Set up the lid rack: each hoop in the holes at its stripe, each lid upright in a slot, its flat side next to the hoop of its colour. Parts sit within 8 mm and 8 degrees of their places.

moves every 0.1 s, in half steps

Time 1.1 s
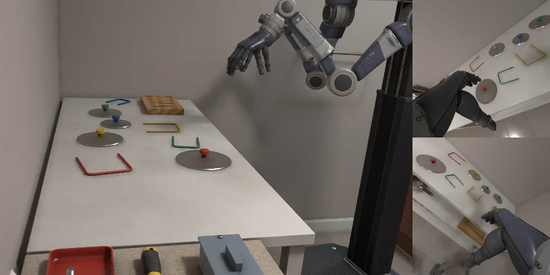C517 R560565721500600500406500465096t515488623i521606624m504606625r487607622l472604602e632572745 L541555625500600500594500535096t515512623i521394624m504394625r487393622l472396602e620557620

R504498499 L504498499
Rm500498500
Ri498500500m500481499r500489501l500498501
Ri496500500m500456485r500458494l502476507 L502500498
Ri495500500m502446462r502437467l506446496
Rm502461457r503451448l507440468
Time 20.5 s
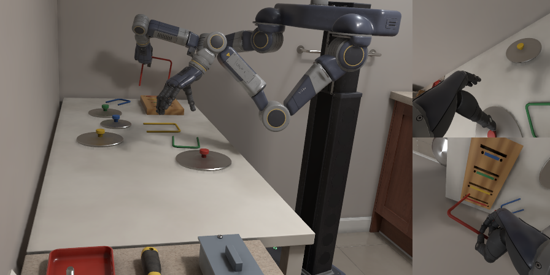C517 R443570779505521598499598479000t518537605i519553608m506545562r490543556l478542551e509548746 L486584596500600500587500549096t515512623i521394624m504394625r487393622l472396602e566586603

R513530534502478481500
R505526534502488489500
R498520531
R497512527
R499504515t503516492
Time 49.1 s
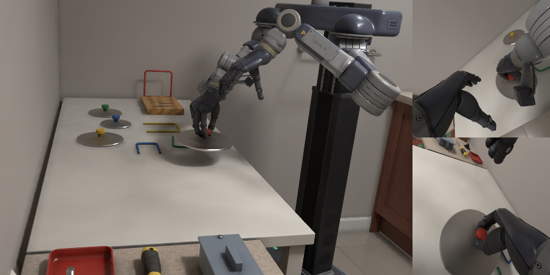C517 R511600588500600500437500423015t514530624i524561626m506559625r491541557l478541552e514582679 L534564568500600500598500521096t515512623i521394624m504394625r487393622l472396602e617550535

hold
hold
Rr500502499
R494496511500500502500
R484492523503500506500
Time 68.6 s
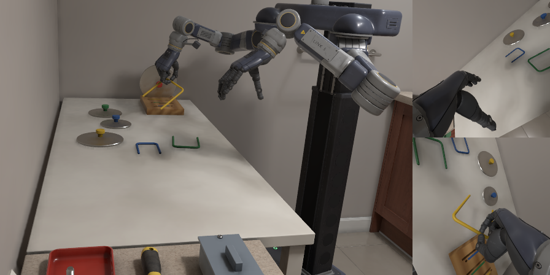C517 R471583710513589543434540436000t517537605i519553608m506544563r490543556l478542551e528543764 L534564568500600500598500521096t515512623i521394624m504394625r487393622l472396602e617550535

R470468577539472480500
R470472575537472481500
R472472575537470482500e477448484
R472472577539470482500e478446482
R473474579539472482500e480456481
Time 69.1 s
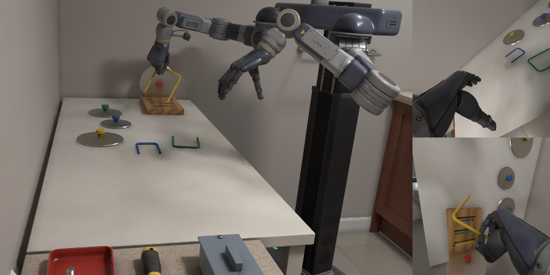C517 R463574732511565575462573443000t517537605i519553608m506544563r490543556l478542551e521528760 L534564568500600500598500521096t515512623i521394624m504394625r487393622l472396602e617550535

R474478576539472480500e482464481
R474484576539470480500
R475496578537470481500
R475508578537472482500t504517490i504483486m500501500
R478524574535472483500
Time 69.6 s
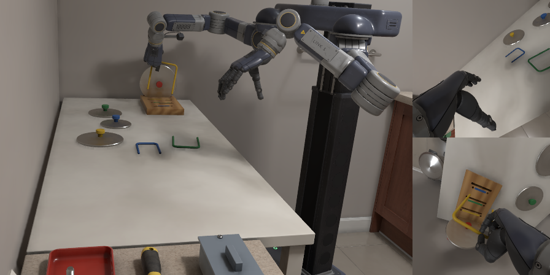C517 R454571755497533594490594467000t517537605i519553608m506545563r490543556l478542551e518522756 L534564568500600500598500521096t515512623i521394624m504394625r487393622l472396602e617550535

R478538565531474484500e491508494
R485540556522482489500
R489536547513490495500
R493526538
R496516529
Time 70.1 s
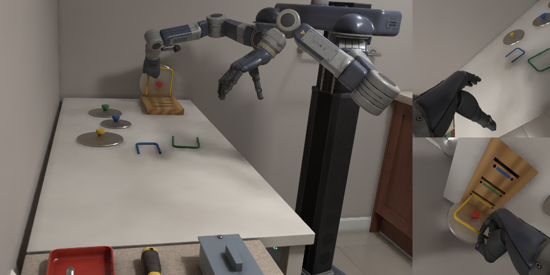C517 R449580770486516598503599485000t517537605i519553608m506545563r490543556l478542551e518526757 L534564569500600500598500521096t515512623i521394624m504394625r487393622l472396602e617550535

R499506515
R501500504500498500500
hold
hold
hold
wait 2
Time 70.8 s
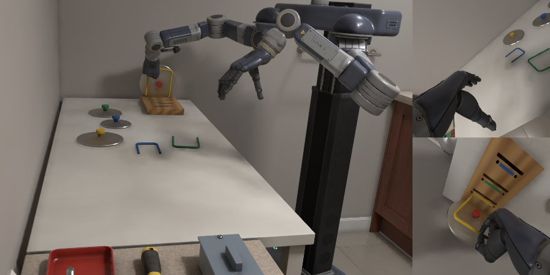C517 R448581772485516598503599485000t517537605i519553608m506545563r490543556l478542551e518527757 L534564569500600500598500521096t515512623i521394624m504394625r487393622l472396602e617550535

R506496497
hold
hold
hold
R504508499500502492500
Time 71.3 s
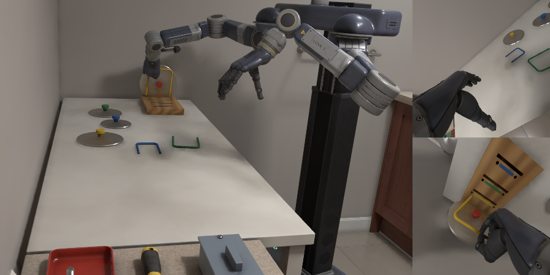C517 R449581772485516598504599485000t517537605i519553608m506545563r490543556l478542551e518527757 L534564569500600500598500521096t515512623i521394624m504394625r487393622l472396602e617550535

R504516499501504485500
R502512498500504490500
hold
hold
hold
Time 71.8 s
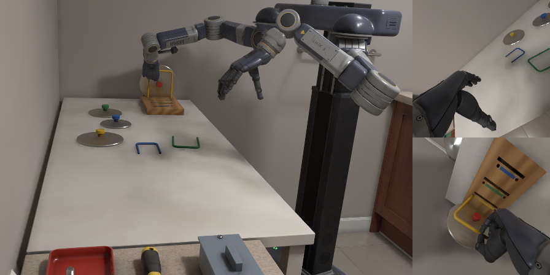C517 R449583771488516598510598485000t517537605i519553608m506545563r490543556l478542551e515528755 L534564569500600500598500521096t515512623i521394624m504394625r487393622l472396602e617550535

hold
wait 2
R502500500
R502502502502498500500
R502504502
R504506501
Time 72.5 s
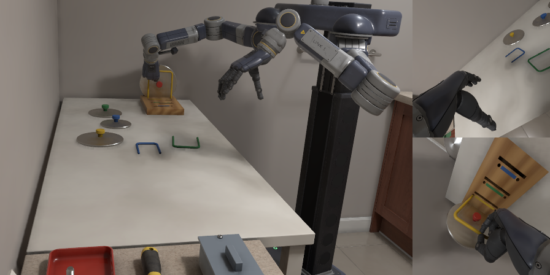C517 R449584772488516598510598485000t517537605i519553608m506545563r490543556l478542551e515529755 L534564569500600500598500521096t515512623i521394624m504394625r487393622l472396602e617550535

R504508499
R502508500
R502508500t504516491
R502508500
R502506500
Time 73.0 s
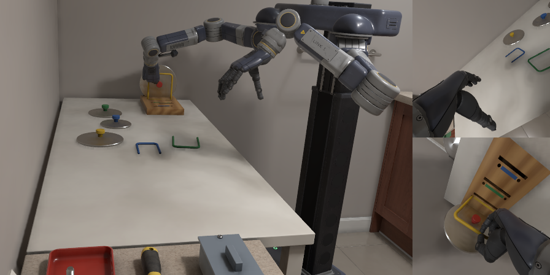C517 R449587772488516598510598486000t518537605i519553608m506545563r490543556l478542551e515530755 L534564569500600500598500521096t515512623i521394624m504394625r487393622l472396602e617550535

R504506499
R504508499
R502508500
R502508500
R504508499
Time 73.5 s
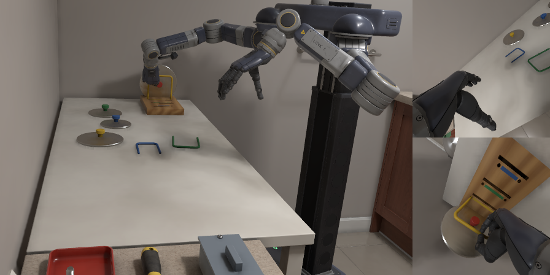C517 R449590772488516598510598485000t518537605i519553608m506545563r490543556l478542551e515532755 L534564569500600500598500521096t515512623i521394624m504394625r487393622l472396602e617550535

R504504499
hold
hold
Rt502509496i502490493
R502500502t500501500i500499500
Rt500498500i500501500
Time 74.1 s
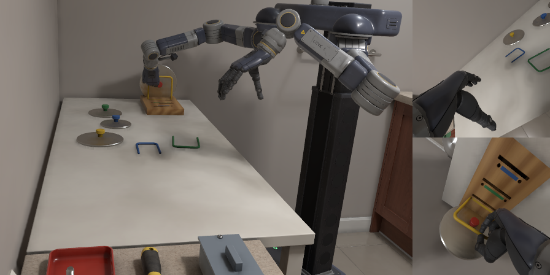C517 R449591772488516598510598485000t518536606i519553608m506545563r490543556l478542551e515532754 L534564568500600500598500521096t515512623i521394624m504394625r487393622l472396602e617550535

Rt500497500i499503500
Rt500497500i499504499
Rt500493501i499510500m500499503r500499502l500499501
Ri499509500m500500504r500498505l501497503
Rt500497500m500500506r500499504l501498505
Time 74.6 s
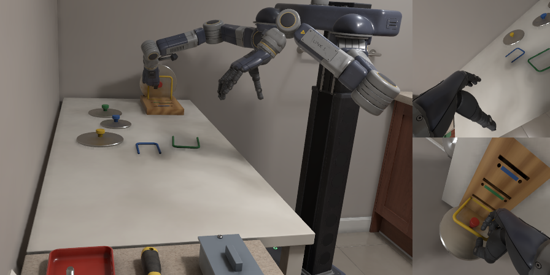C517 R449591772488516598510598485011t518528607i518564608m506545566r490542559l478539553e515533754 L534564569500600500598500521096t515512623i521394624m504394625r487393622l472396602e617550535

Rm500500506r500498506
Rm500499505
R504496487m500499504r500499504l500500502e497492494
R508492468m500500502
R509486453m500500502r500500502l500500502
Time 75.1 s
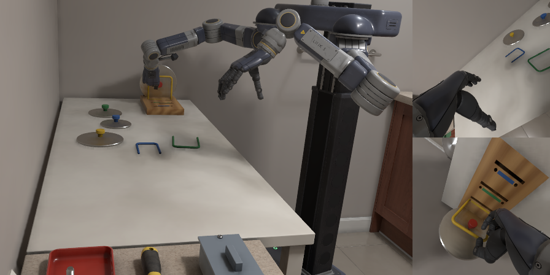C517 R449590767487516598510598485011t518529606i518565608m506544573r490540565l478539557e514531754 L534564569500600500598500521096t515512623i521394624m504394625r487393622l472396602e617550535

R508482449
R507484462l501500502
R504492481
hold
hold
hold
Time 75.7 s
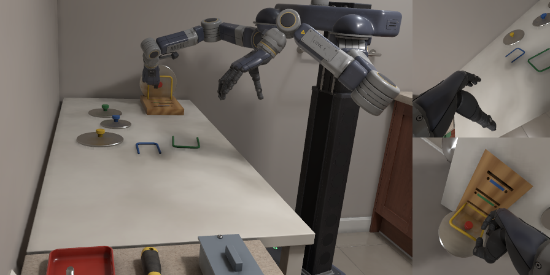C517 R450588761488516598510598485011t518529606i518565608m506544574r490540566l479539559e512531752 L534564569500600500598500521096t515512623i521394624m504394625r487393622l472396602e617550535

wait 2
Rt500498504i500503505m500500504
Rt500487514i499516515m499505523
Rt501475518i501531517m498528544
Rt500467512i503534509m498551543
Rt498473502i505519501m499554524
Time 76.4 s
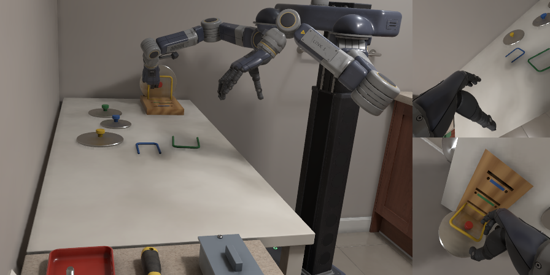C517 R450588761488516598510598485065t518503625i518597626m504570619r490540566l479539559e512531752 L534564568500600500598500521096t515512623i521394624m504394625r487393622l472396602e617550535

Rt497485498i506509498m503536506
hold
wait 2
Rt500499500
hold
R502498498t500509501i500492501m500495500
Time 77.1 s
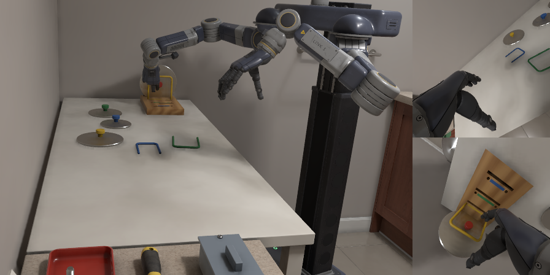C517 R450588761488516598510598485096t515487623i524606624m507606625r490540566l479539559e512531752 L534564568500600500598500521096t515512623i521394624m504394625r487393622l472396602e617550535

R500498488496500503500t500512501i500483501m500487500
R498500470494500509500t500514501i500485501m500487500
R492504436488500521500i500487500m500488500
R484508407481500528500i500487500m500488500e484506483
R480508390478500533500i500494500m500488500
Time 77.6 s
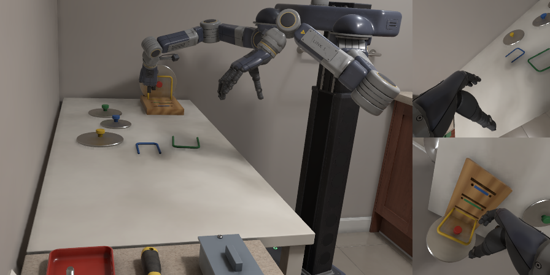C517 R447589748485523596496597476066t515504626i524583625m506587625r490540566l479539559e510532750 L534564569500600500598500521096t515512623i521394624m504394625r487393622l472396602e617550535

R479508382474502534500t500502498i500495500m500494500
R479508382472502532500t500509499i500497500m500495500
R477508384471502530500t500512500
R479508384469504529500t500508500i499495499m500494499r500500499e474516462
R479508384469504527500t500502500i499500500m500499500r499500500
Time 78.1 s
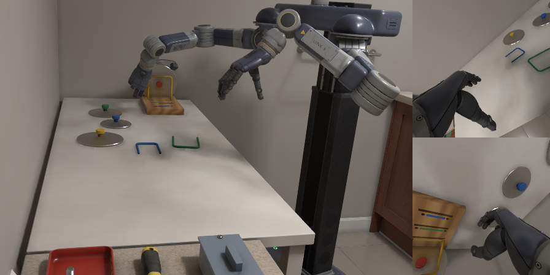C517 R440592715478542588468582453048t515514624i524577625m506578625r490540566l479539559e504537742 L534564568500600500598500521096t515512623i521394624m504394625r487393622l472396602e617550535

R479508384466504523500t500506500i500497500m500497500r500500499
R477508384465506521500t500501500i500502501m500501501r500500501
R477508384465506519500
R478508386463506518500i500502500m500502500e480522449
R480508386462506514500e481520447
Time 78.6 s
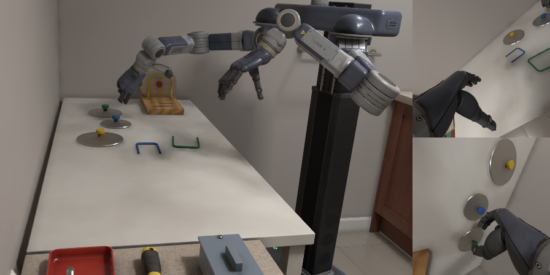C517 R433596681472564571451554432046t515516624i523577626m506577625r490540566l479539559e498544729 L534564568500600500598500521096t515512623i521394624m504394625r487393622l472396602e617550535

R478508386462506512500e483520444
R478510386461508510500
R478508388463508509500
R478508386462508505500
R476508389462508503500
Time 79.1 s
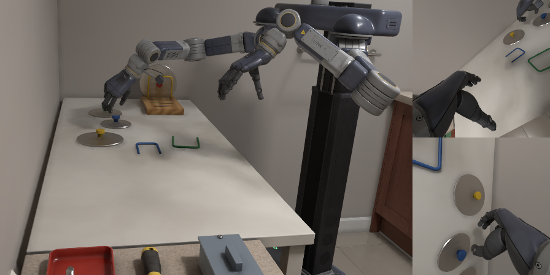C517 R427599648472584547442524422047t515516624i523578625m506578625r490540566l479539559e495550712 L534564568500600500598500521096t515512623i521394624m504394625r487393622l472396602e617550535

R477510394464506503500
R479508404465506501500e498508437
R485506423471506500500
R490502447482504500500
R494502471490502500500
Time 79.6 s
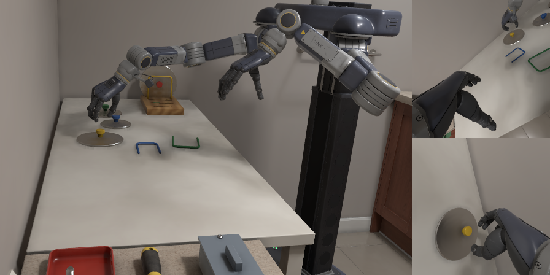C517 R421602623474594524437502422047t515516624i523578625m506578625r490540566l479539559e494553697 L534564568500600500598500521096t515512623i521394624m504394625r487393622l472396602e617550535

R498500488494500501500
R500498498
R500498502
hold
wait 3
R501498504
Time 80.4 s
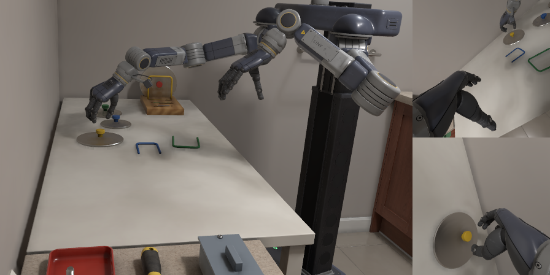C517 R421602621474594522437500422047t515516624i523578625m506578625r490540566l479539559e494553696 L534564568500600500598500521096t515512623i521394624m504394625r487393622l472396602e617550535

hold
R501498504
hold
hold
R502524502
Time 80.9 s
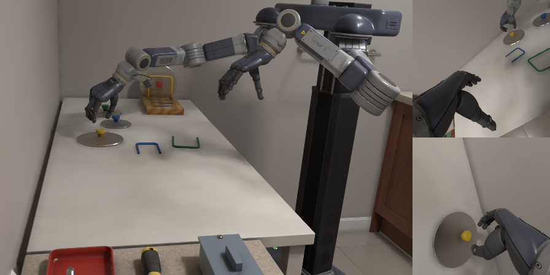C517 R420603622474594521437500422047t515516624i523578625m506578625r490540566l479539559e494553696 L534564568500600500598500521096t515512623i521394624m504394625r487393622l472396602e617550535

R502550502
R502554502
R504544501
R504534501
R502526502
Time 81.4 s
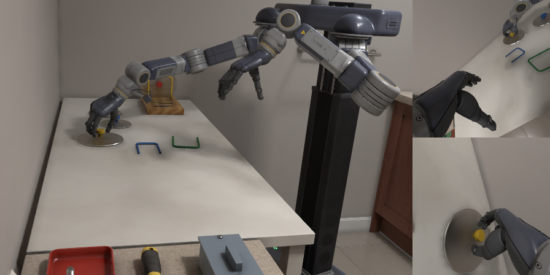C517 R421615622474594522437500422047t515516624i523578625m506578625r490540566l479539559e496559694 L534564568500600500598500521096t515512623i521394624m504394625r487393622l472396602e617550535

R502512502
hold
R503502504
hold
R503502504500502500500t500504500i501496500m500496500
Rt500505500m500495500
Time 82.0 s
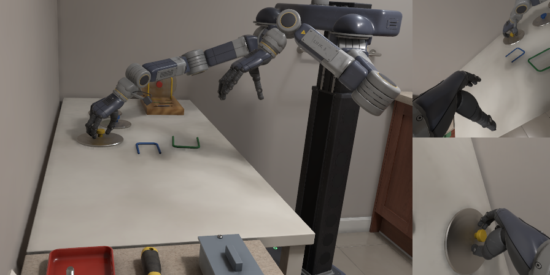C517 R421616622474594521436499423044t515518624i524577625m506576625r490540566l479539559e497560694 L534564568500600500598500521096t515512623i521394624m504394625r487393622l472396602e617550535

Rt500505500i500495500m500495500
Rt500504500i500495500m500495500
Rt500504500i500495500m500495500
Rt500504500i500495500m500495500
Rt499504500i500494500m500495500
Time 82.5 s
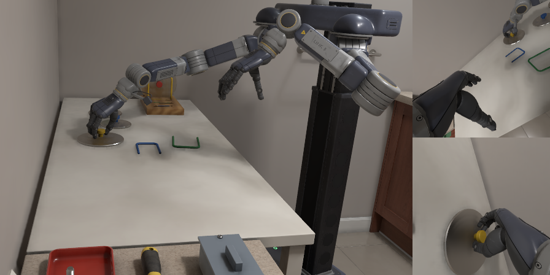C517 R421616621473594521436499423032t516524624i523575626m506568625r490540566l479539559e497560694 L534564568500600500598500521096t515512623i521394624m504394625r487393622l472396602e617550535

R501502504t499504500m500495500
Rt500499500i500493500m500495500
Ri500493499m500495500
Ri500492499m500499500
Ri500492500m500501500
Ri500493500
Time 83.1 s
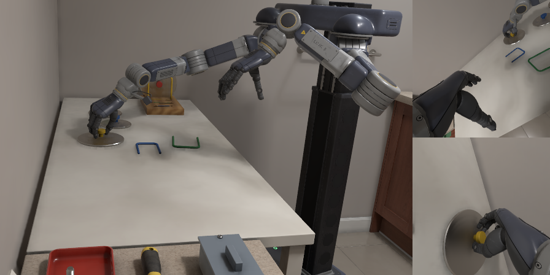C517 R421616621473594521436499423030t515521625i524570626m506563625r490540566l479539559e497560694 L534564568500600500598500521096t515512623i521394624m504394625r487393622l472396602e617550535

Ri500492499
Ri500489499
hold
Ri500490499
Ri500488498
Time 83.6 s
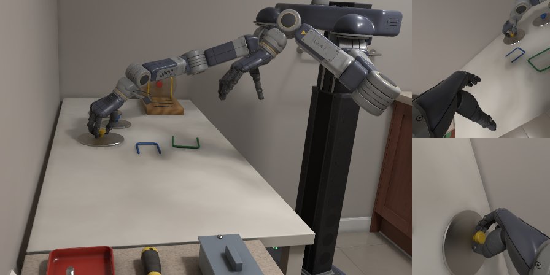C517 R421616621473594520436499423028t516520625i524563627m506564626r490540566l479539559e497560694 L534564568500600500598500521096t515512623i521394624m504394625r487393622l472396602e617550535

Ri500488498
Ri499491499
Rt499504499i499498499m500499499
Rt500512498i499496498m500496498r500500498l500500499
Rt501519496i498493497m500493498r500500497l500500497
Rt501522495i498490496m499492497r500500497l501500497
